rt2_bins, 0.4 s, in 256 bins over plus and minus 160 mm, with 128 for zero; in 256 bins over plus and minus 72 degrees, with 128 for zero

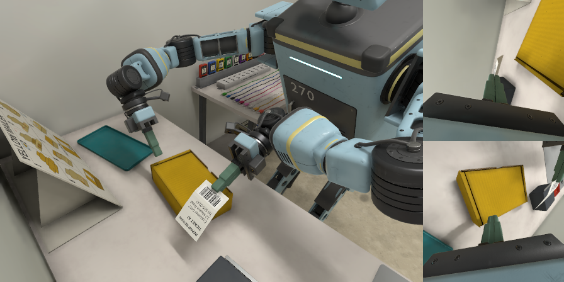R 580 -135 919, -11 58 -81, 1 81 58, 0. L 529 92 955, 91 16 -38, -38 -4 -93, 0. Base. Camera 765 407 1380, -45 -66 -60, -84 55 3

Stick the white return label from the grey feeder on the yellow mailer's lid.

0 128 128 128 128 128 128 255 111 46 123 128 129 120 255 128 128 128
